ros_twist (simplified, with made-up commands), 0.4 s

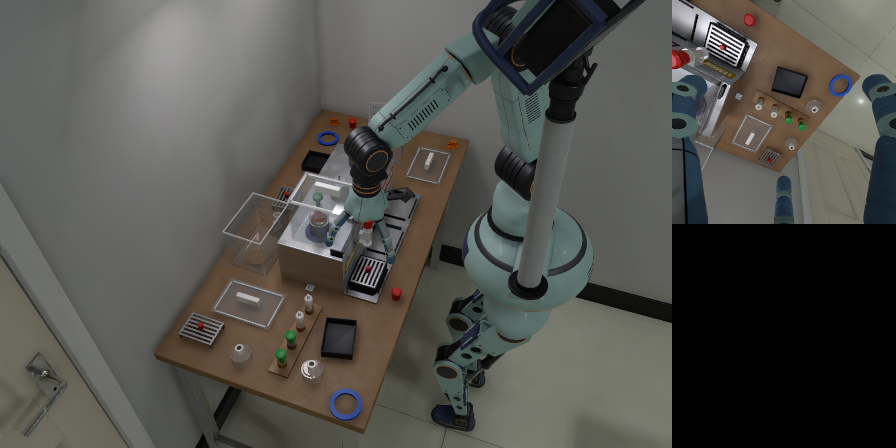R 294 301 1108, 0 -1 -100, 0 100 -1, 142, tips 0 -82 146, 72 42 146, -72 42 146. Base. Camera 19 1149 2078, 26 -64 -72, -93 -36 -2

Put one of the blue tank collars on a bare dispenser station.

twist: {linear: {x: 0.016, y: 0.141, z: -0.178}, angular: {x: 0.00, y: 0.00, z: 0.00}}
gripper: {position: 0.119}
thumb: {thumb_x: 0.000, thumb_y: 0.013, thumb_z: 0.000}
index: {index_x: -0.034, index_y: -0.020, index_z: 0.000}
middle: {middle_x: 0.034, middle_y: -0.020, middle_z: 0.000}
cmd_vel: {linear: {x: 0.000, y: 0.000}, angular: {z: 0.000}}
